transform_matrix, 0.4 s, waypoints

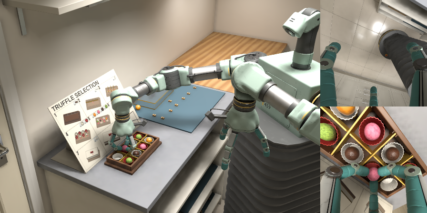R 608 -298 887, -1 1 -100, 61 79 0, 20, tips 0 -18 132, 15 9 132, -16 10 133. L 409 193 1158, 0 0 -100, 0 -100 0, 142, tips 0 82 147, 71 -41 147, -71 -41 147. Base. Camera 946 860 1786, -34 -79 -50, -92 40 0
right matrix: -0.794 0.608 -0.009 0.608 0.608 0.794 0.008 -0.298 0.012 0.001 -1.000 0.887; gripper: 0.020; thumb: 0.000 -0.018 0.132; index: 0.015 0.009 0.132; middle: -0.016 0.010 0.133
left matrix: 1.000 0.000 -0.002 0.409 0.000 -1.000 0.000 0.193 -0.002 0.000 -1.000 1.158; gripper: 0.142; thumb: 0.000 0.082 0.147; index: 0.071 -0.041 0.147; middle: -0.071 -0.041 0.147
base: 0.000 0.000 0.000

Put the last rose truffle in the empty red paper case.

right matrix: -0.794 0.608 -0.004 0.608 0.608 0.794 0.005 -0.299 0.006 0.002 -1.000 0.884; gripper: 0.006; thumb: 0.000 -0.015 0.130; index: 0.009 0.007 0.129; middle: -0.011 0.007 0.130
left matrix: 1.000 0.000 -0.003 0.409 0.000 -1.000 0.000 0.193 -0.003 0.000 -1.000 1.158
